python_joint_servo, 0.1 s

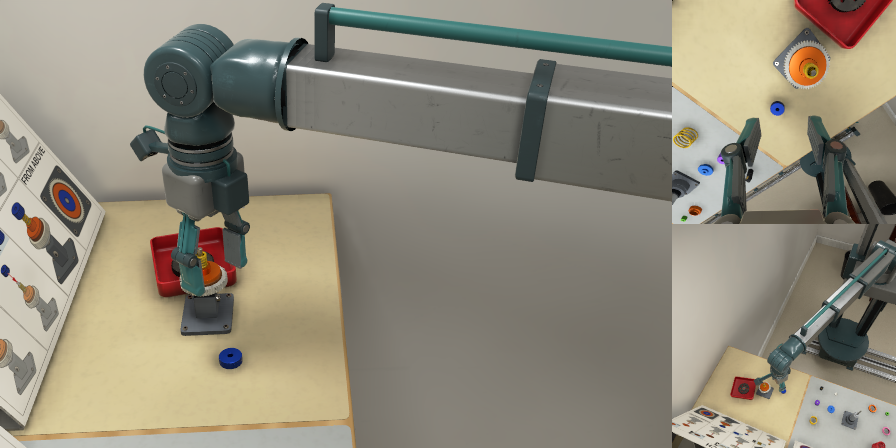R joints 21 92 189 189 0 -91 -160, 833 -300 114, 0 0 -100, -66 -75 0, 52. Torso joints 649. Camera 733 430 634, -4 -84 -54, -100 5 -1
arm.servo_j([0.365, 1.597, 0.189, 0.189, -0.002, -1.592, -2.789])
arm.gripper.move(0.052)
torso.move(0.649)

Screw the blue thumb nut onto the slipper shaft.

arm.servo_j([0.342, 1.532, 0.181, 0.181, -0.001, -1.529, -2.768])
